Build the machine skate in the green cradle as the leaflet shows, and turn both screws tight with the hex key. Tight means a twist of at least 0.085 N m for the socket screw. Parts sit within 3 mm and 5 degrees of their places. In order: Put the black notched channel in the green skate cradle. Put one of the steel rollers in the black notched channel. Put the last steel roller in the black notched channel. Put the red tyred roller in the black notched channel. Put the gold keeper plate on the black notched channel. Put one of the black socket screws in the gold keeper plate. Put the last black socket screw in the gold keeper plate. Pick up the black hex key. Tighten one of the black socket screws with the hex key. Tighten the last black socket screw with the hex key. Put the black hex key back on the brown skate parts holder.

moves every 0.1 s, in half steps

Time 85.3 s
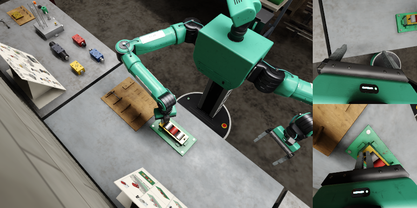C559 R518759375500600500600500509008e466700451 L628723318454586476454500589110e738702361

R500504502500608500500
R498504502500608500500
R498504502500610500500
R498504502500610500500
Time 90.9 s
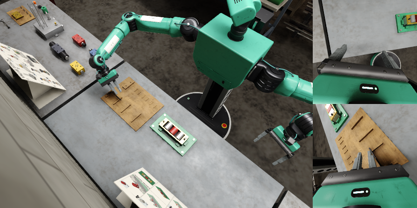C559 R450757423551570450415535461018e468716530 L628723318454586476454500589110e738702362

R429510554450454521500
R437514549449458523500
R457518531456466519500
R484522510470476513500
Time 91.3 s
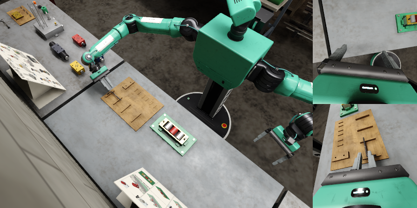C559 R438761432558558443427505431018e469720531 L628723318454586476454500589110e738702361

R502518496484486508500
hold
hold
hold
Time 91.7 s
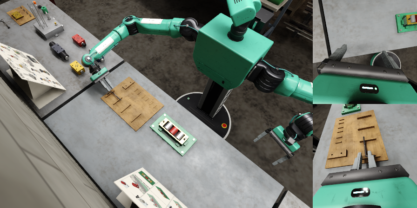C559 R439763431559557443430500428018e469722530 L628723318454586476454500589110e738702361

hold
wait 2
R504498498
hold
hold
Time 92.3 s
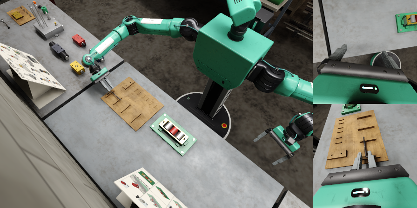C559 R439763430559557443430501428018e469722530 L628723318454586476454500589110e738702361

hold
R512510490500500502500
R524520479
R527522477
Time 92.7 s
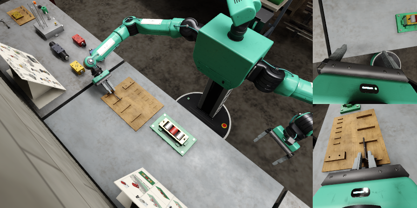C559 R442766427559558443430500428018e469723529 L628723318454586476454500589110e738702361

R522516480
R514510488
hold
hold
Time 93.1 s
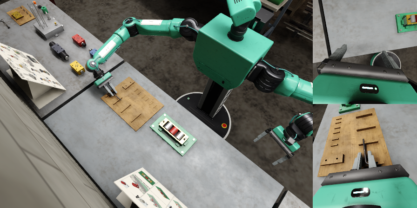C559 R444768425558558443430500428018e469724529 L628723318454586476454500589110e738702361

R502498502500502500482
hold
hold
hold
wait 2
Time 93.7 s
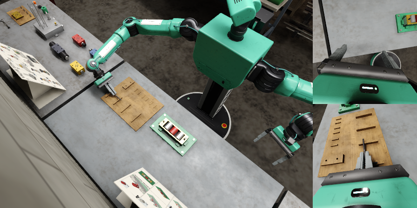C559 R444768425558558443430500429005e469724529 L628723318454586476454500589110e738702361

R502478500
R502458500498498502500
R500442502498498512500
R498438502498498522500
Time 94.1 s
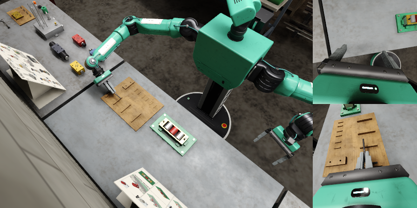C559 R444761425557559442430497428005e469721530 L628723318454586476454500589110e738702361

R500442500497496530500
R504450496497494534500e502468518
R512460490497492536500
R522468482499492536500
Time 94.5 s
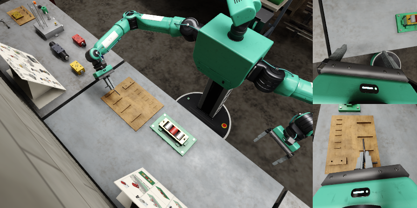C559 R445750424543570443436479426005e469715534 L628723318454586476454500589110e738702361

R535474475501492536500
R547476467501490536500
R561478459501490536500
R571480454503490536500
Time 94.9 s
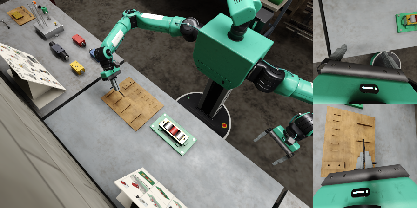C559 R455746417527580446449464422005e469713534 L628723318454586476454500589110e738702361

R571482452503488534500
R565486453505488534500
R563490457507488534500
R561490459507488534500
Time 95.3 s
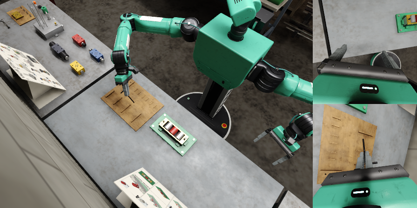C559 R469743407510587451467456416005e465714525 L628723318454586476454500589110e738702361

R561490461509488532500
R561490461511488532500
R559488461511486532500e478494411
R559488461513486532500
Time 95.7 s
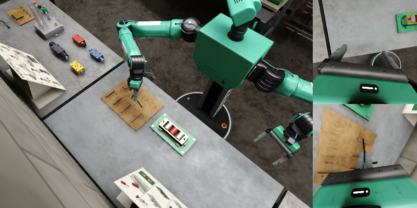C559 R481741399492590457486457411005e460714508 L628723318454586476454500589110e738702361

R559488461513486532500
R561488461515486532500
R561488461517488530500
R561488461517488530500
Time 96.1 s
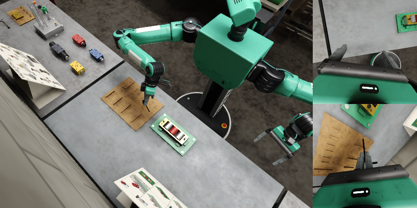C559 R494739390475591466504466406005e459712484 L628723318454586476454500589110e738702361

R561486461517486528500e511450382
R563486461519486528500e519420380
R565486459521488528500e531398377
R567490459521488526500e545386381
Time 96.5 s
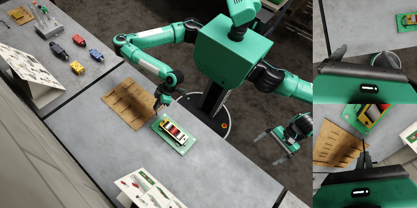C559 R507737381458587475519482404005e463696457 L628723318454586476454500589110e738702362

R559496465521488524500e552398395
R545506475520488522500e554428413
R528516485514492514500e539452443
R514524494506496506500e527464469
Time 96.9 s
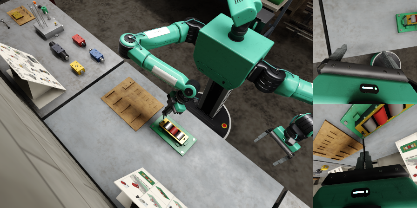C559 R517738375446582483528499404005e474679439 L628723318454586476454500589110e738701361

R506518500e514482486
R502504502500500500500
hold
hold
hold
